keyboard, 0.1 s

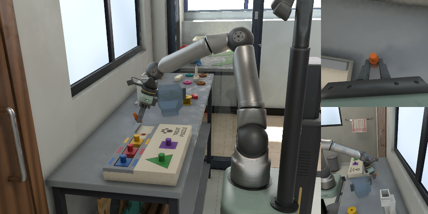R -110 530 1370, -34 94 -1, -2 0 100, 22. Camera 569, -1 33 94, 100 3 0

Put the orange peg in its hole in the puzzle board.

> d11 s2 l4 x22
